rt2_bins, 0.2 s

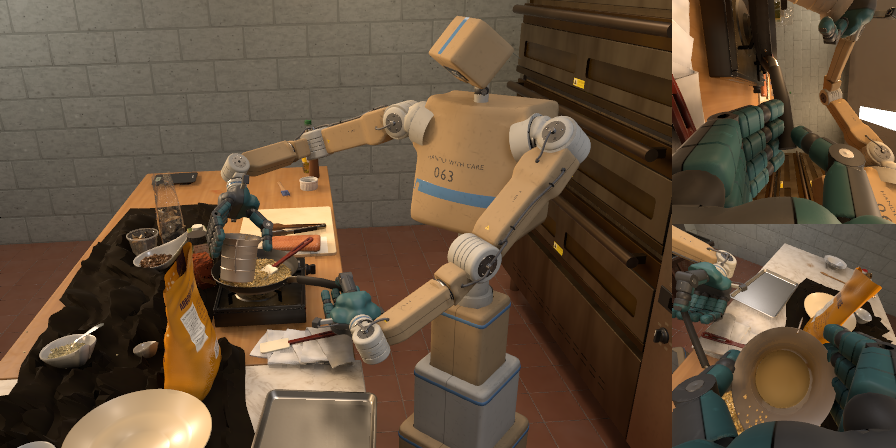R 522 -445 279, 52 65 -56, 85 -49 21, 113, tips 0 -73 180, 43 65 183, 14 65 183, -14 65 183, -43 65 183. L 401 -184 166, -55 -83 0, -1 1 100, 8, tips 0 23 180, 43 -11 183, 14 -11 183, -14 -11 183, -43 -11 183. Camera 1466 777 953, -68 -62 -38, -67 75 -3

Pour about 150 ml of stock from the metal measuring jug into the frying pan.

0 128 128 128 128 128 128 95 128 128 128 128 128 128 128 128 128 128 128 128 128 128 128 128 128 128 128 128 128 255 128 128 128 128 128 128 128 128 128 128 128 128 128 128 128
